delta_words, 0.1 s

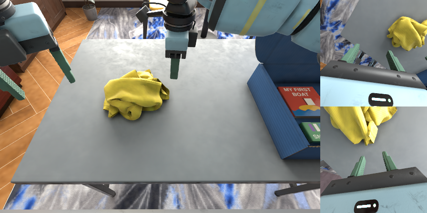R 42 298 350, 1 100 0, 11 0 99, 50. L -218 214 206, -1 100 0, 87 1 49, 79. Base. Head 0 54. Camera 413, 0 81 58, 100 0 0

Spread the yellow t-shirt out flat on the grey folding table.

R left 5 down 4 away 7 ccw 2 L right 0
